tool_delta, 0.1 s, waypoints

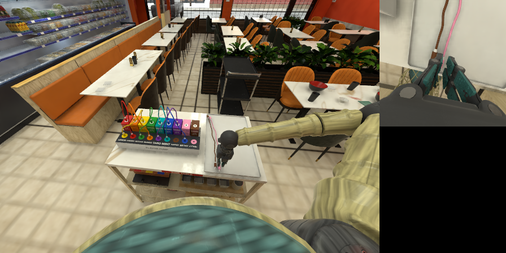R 186 716 401, 1 100 6, 99 0 -12, 12. Base. Head -11 46. Camera 1685, 0 72 70, 100 0 0

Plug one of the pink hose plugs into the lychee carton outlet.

R514496505500504501500 B500500500 E504499
